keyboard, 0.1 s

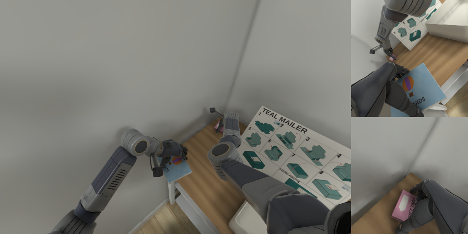R 294 689 634, -14 98 16, 58 -5 81, 65, tips 15 -9 124, 15 99 126, 6 43 74, -10 40 66, -21 39 59. L -8 560 305, 3 100 2, -89 3 -45, 96, tips 14 13 123, 21 -103 125, 4 -101 126, -12 -102 122, -27 -96 107. Base. Camera 708, 0 69 72, 100 0 0

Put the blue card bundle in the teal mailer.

R> d1 x1 L> x11
